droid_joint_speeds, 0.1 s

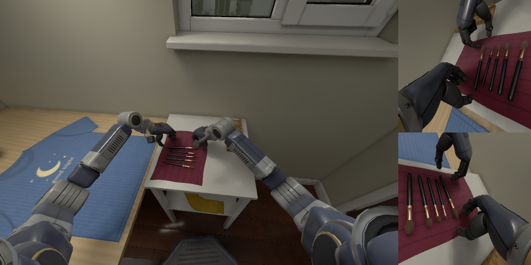R joints 24 41 -60 84 33 -67 4, 553 -40 833, 0 0 -100, 83 56 0, 39, tips 15 20 125, 24 74 125, 7 74 126, -10 40 66, -21 39 59. L joints 35 53 -65 69 67 -65 -37, 584 127 833, 0 0 -100, -56 83 0, 39, tips 15 -20 124, 21 -74 125, 4 -74 125, -12 -75 122, -28 -76 109. Torso joints 564. Base. Camera 113 -5 1423, 67 -4 -75, -6 -100 0

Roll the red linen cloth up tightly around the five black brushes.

[0.06, -0.16, -0.05, -0.06, -0.08, 0.16, -0.08, 0.59, 0.000, 0.000, 0.000, 0.000, 0.000, 0.000, 0.000, 0.000, 0.000, 0.000, 0.000, 0.000, 0.000, 0.000, 0.000, -0.05, -0.08, 0.00, -0.15, -0.01, 0.11, -0.13, 0.59, 0.000, 0.000, 0.000, 0.000, 0.000, 0.000, 0.000, 0.000, 0.000, 0.000, 0.000, 0.000, 0.000, 0.000, 0.000, 0.001, 0.000, 0.000, 0.00]
